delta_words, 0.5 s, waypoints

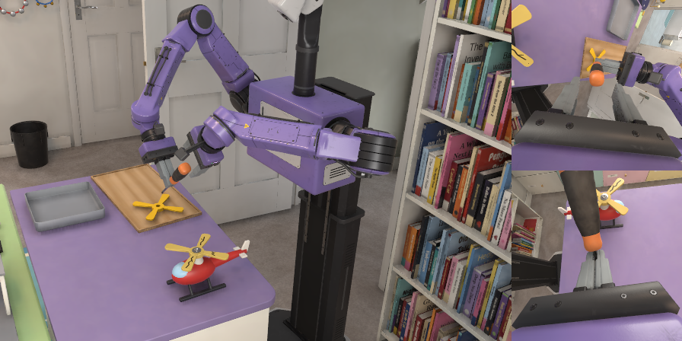R -208 733 1404, 39 75 -53, -80 0 -59, 5. L -140 623 1310, -42 71 57, -42 -71 57, 56. Base. Camera 939, 2 44 90, 100 -4 0

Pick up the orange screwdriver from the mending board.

R right 0 tipaway 0 close 5 L left 12 down 20 away 17 tipaway 0 B501500500
